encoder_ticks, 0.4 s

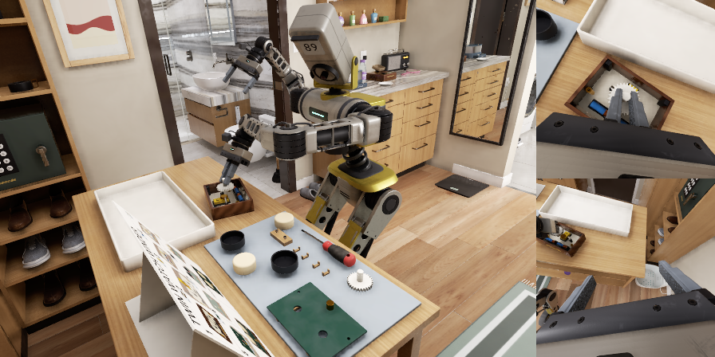R joints 92 117 -34 129 -64 87 -9, 266 -392 1155, 73 7 -68, 38 -86 33, 110. L joints 93 4 -94 98 -125 99 108, 472 -29 913, 60 17 -78, 27 -96 0, 13. Torso joints 328. Base. Camera 751 995 1408, -36 -83 -43, -90 43 -8
3092,3374,1660,3514,1323,3037,1948,110,3101,2094,984,3167,631,3179,3274,13,328,0,0,2048

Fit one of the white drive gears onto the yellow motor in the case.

3092,3374,1659,3514,1324,3036,1948,110,3088,2007,979,3073,616,3154,3257,0,328,0,0,2048
